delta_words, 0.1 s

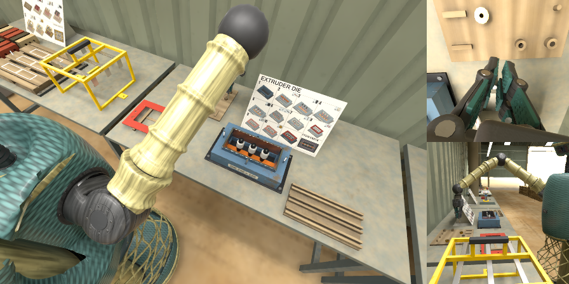R 113 718 867, 1 100 1, 72 -1 70, 9. Base. Camera 863, 4 82 57, 100 -5 0

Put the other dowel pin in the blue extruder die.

R left 5 up 9 near 55 tipnear 1 close 9
